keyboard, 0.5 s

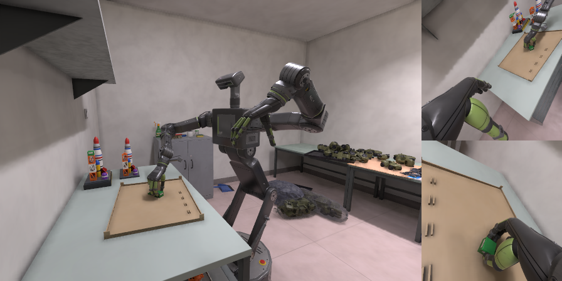R -283 429 982, 0 100 0, -40 0 -91, 29, tips 15 24 124, 24 68 125, 6 68 125, -10 40 63, -21 40 56. L 133 95 587, -1 100 0, 100 1 -4, 96, tips 15 12 123, 21 -106 124, 4 -106 125, -13 -107 122, -28 -104 102. Base. Camera 459, 0 15 99, 100 0 0

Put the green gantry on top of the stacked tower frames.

R> a2 r9 w2 x15 thumb 0 1 -1 middle 0 -1 0 ring 0 0 -4 little -1 0 -2
